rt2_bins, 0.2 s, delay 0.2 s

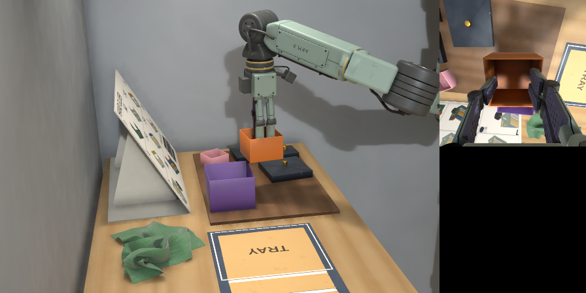R 725 60 172, 0 0 -100, -22 98 0, 53. Base. Camera 835 1383 620, -1 -94 -34, -100 2 -4

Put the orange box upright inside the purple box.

0 148 136 126 128 129 121 140 128 128 128
